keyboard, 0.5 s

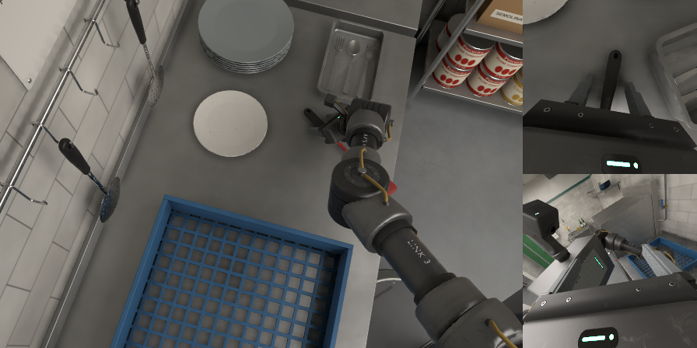R 502 440 381, -49 17 -86, -83 20 52, 110. L 234 1094 570, -36 83 42, 76 0 65, 57. Camera 1116, 6 93 36, 100 -6 0

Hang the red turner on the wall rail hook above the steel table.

L> a1 f3 w1 x3
